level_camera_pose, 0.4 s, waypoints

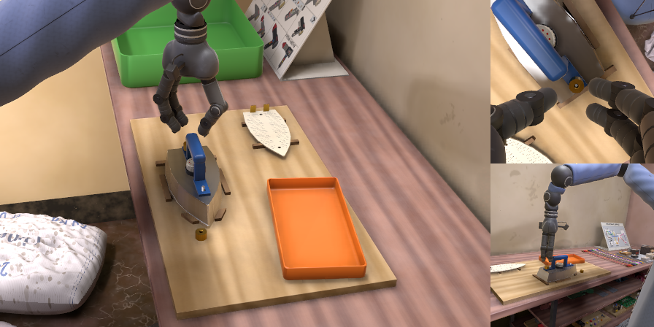R -84 700 1253, 0 100 0, -90 0 44, 32, tips 0 -28 176, 15 26 178, -15 27 178. Base. Camera 830, 2 53 85, 100 -3 0
R479675563500600500410500544032t500500500i500500500m500500500 B500500500

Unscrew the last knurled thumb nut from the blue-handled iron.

R479681563500600501410500544032
